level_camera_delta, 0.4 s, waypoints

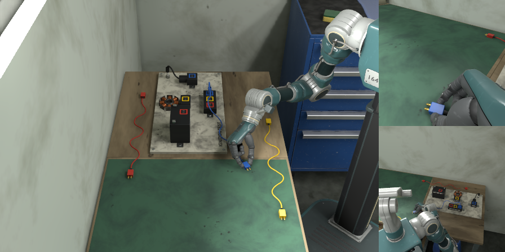R 180 1081 1086, 21 82 -53, -93 0 -38, 6, tips 16 31 125, 16 60 126, 7 44 66, -10 40 59, -21 40 53. Base. Camera 1096, 0 65 76, 100 1 0

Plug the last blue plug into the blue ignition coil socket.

R499477504501499501494t501512497i502488496m500501497r500501499l500502497 B500500500
